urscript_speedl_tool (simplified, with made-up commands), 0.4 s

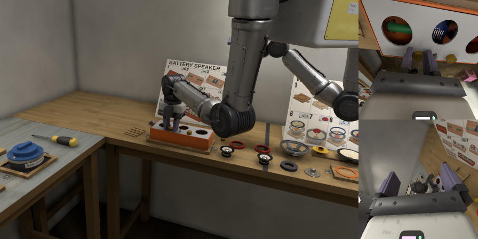R 236 157 1177, -87 21 44, 40 83 38, 94. L 0 444 1026, 0 100 0, 93 0 -36, 27. Base. Camera 519, 3 37 93, 100 -7 0

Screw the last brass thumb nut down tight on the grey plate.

right: speedl(in_tool([0.000, 0.000, 0.000, 0.00, 0.00, 0.00]), a=5)
right: rq_move(0)
left: speedl(in_tool([0.000, 0.000, -0.001, 0.00, 0.00, -0.01]), a=5)
left: rq_move(218)
set_base([0.000, 0.000, 0.000])
